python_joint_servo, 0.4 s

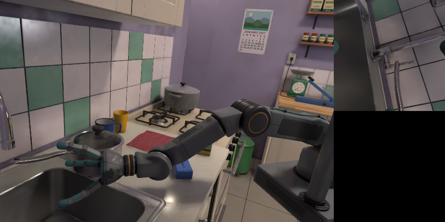R joints -89 72 51 14 -36 54, 93 920 101, 7 100 -3, 75 -3 67, 142, tips 0 -82 147, 71 41 147, -71 41 146. Torso joints 509. Camera -483 875 456, 89 -34 -30, -33 -94 10
arm.servo_j([-1.545, 1.260, 0.884, 0.240, -0.636, 0.941])
arm.gripper.move(0.142)
arm.move_thumb(0.000, -0.082, 0.147)
arm.move_index(0.071, 0.041, 0.147)
arm.move_middle(-0.071, 0.041, 0.146)
torso.move(0.509)

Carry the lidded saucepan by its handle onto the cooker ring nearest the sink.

arm.servo_j([-1.537, 1.271, 0.880, 0.181, -0.641, 0.938])
